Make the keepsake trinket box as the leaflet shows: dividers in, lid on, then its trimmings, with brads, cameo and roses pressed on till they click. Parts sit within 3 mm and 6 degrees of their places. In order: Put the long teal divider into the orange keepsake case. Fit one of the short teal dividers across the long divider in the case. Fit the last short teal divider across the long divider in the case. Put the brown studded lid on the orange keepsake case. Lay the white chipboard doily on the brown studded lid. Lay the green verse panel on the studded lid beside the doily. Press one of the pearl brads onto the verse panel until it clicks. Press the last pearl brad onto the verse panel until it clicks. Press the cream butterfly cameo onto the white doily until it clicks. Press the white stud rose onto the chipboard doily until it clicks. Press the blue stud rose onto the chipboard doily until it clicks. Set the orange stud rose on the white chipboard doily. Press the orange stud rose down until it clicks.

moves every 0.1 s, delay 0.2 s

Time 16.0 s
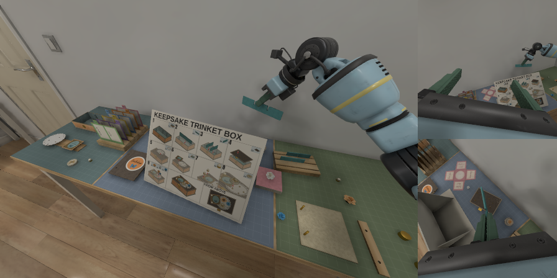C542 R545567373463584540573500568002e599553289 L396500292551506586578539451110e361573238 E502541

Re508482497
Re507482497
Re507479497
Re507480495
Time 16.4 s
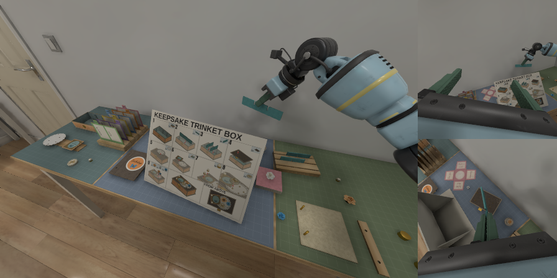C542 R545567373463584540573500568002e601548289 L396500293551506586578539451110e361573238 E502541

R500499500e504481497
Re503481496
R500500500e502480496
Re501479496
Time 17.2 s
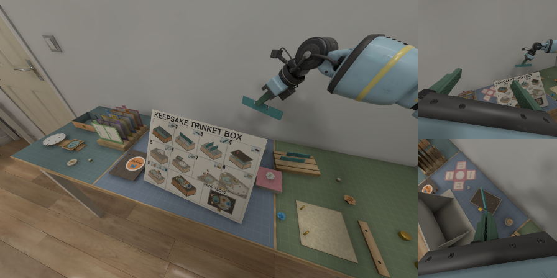C542 R545567373463584540573500568002e604531285 L396500293551506586578539451110e361573238 E502541

Re499492498
hold
hold
hold
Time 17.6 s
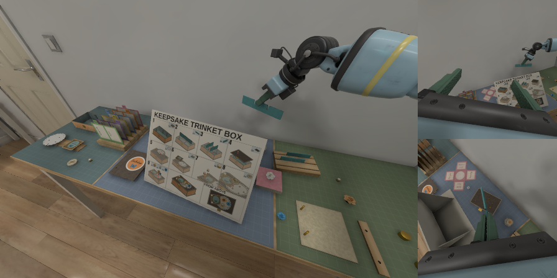C542 R545567373463584540573500568002e603525284 L396500292551506586578539451110e361573238 E502541

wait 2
B502502502
B504504503
B506508504
B508511506
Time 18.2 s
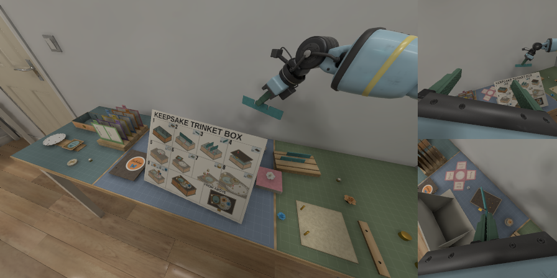C542 R545566373463584540573500568002e603525284 L396500292551506586578539451110e361573238 E502541

B510513508
B511516509
B513518510
B515521512
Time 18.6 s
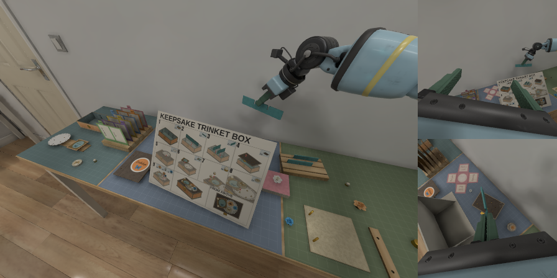C542 R545566373463584540573500568002e604525284 L396500292551506586578539451110e361573238 E502541

B517523514
B519526515
B520528516
B521529517
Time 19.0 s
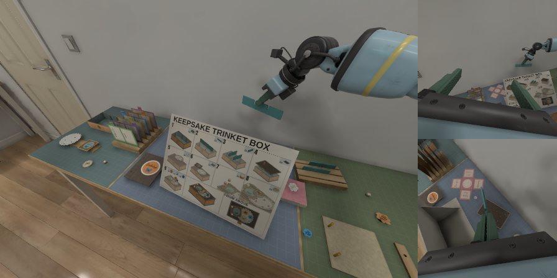C542 R545566373463584540573500568002e603525284 L396500292551506586578539451110e361573238 E502541

B522531518
B524533518
B525535519
B526536521
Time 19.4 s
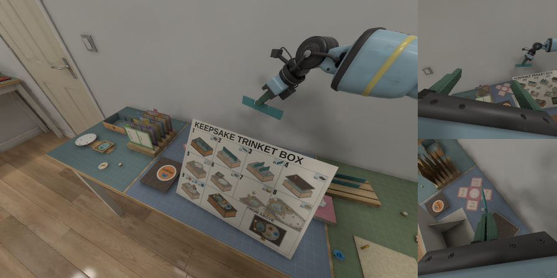C542 R545566373463584540573500568002e603525284 L396500292551506586578539451110e361573238 E502541

B527537522
B527538522
B528539522
B528540522
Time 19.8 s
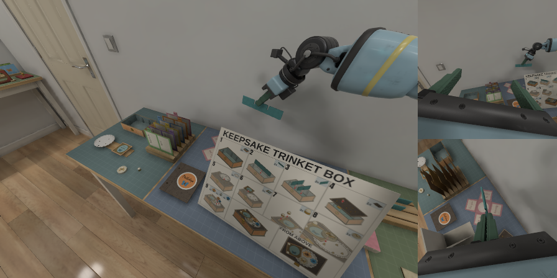C542 R545566373463584540573500568002e603525284 L396500292551506586578539451110e361573238 E502541

B529540523
B529540523
B529540523
B529540523
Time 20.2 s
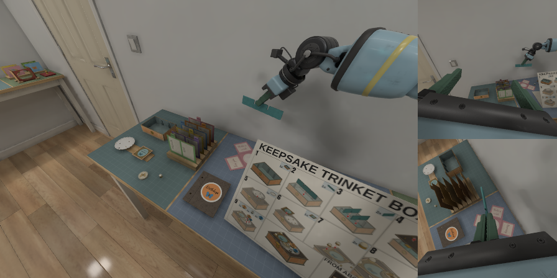C542 R545567373463584540573500568002e603525284 L396500292551506586578539451110e361573238 E502541

B528540523
B528540522
B528539522
B527538521
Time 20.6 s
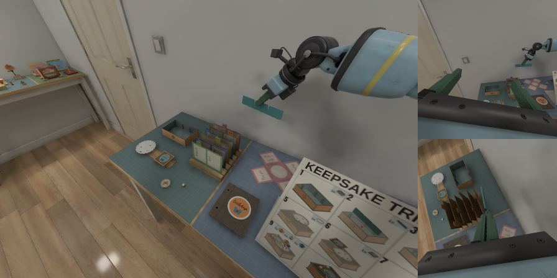C542 R545567373463584540573500568002e603525284 L396500292551506586578539451110e361573238 E502541

B526536521
B525535520
B524534519
B523532518
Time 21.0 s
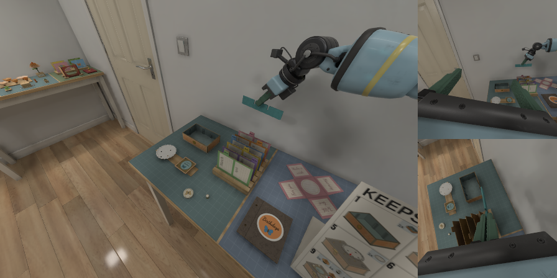C542 R545567373463584540573500568002e604525284 L396500292551506586578539451110e361573238 E502541

B522530518
B521528517
B519527515
B518525514
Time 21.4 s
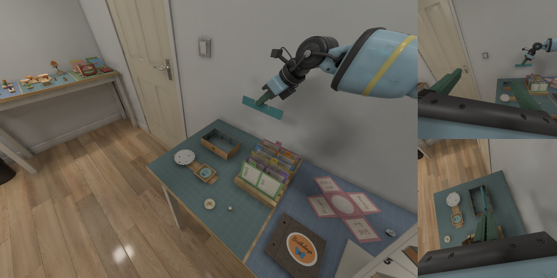C542 R545567373463584540573500568002e604525284 L396500292551506586578539451110e361573238 E502541

B516522512
B514519511
B512517510
B511514509
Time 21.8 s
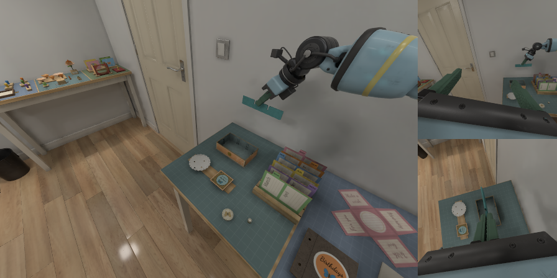C542 R545566373463584540573500568002e604525284 L396500292551506586578539451110e361573238 E502541

B509512507
B507509505
B505506503
B503503502
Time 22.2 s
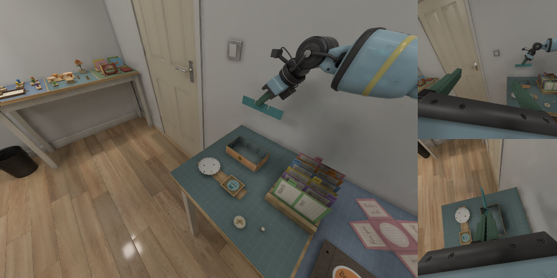C542 R545567373463584540573500568002e604525284 L396500292551506586578539451110e361573238 E502541

hold
hold
R500510499
R500522500
